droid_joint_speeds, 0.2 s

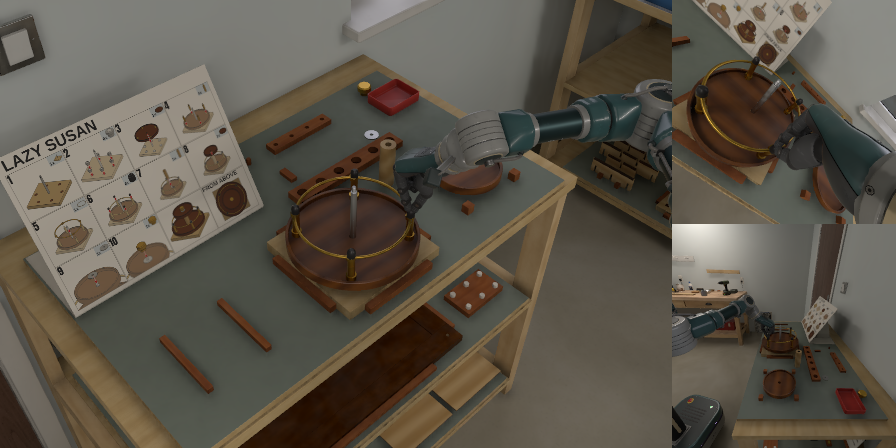R joints 96 124 -91 116 -125 76 -117, 256 -615 143, 1 -1 -100, 38 -92 1, 0, tips 15 40 124, 20 49 125, 6 44 68, -10 41 60, -22 41 55. Torso joints 649. Base. Camera 829 196 1066, -33 -63 -70, -89 46 0

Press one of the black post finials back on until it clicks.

[-0.01, 0.02, -0.01, -0.03, 0.01, -0.04, -0.03, 1.00, -0.001, -0.002, 0.004, 0.002, -0.002, -0.001, 0.000, 0.000, -0.011, 0.000, 0.005, -0.005, -0.004, -0.001, -0.008, -0.001, 0.000, 0.000, 0.00]
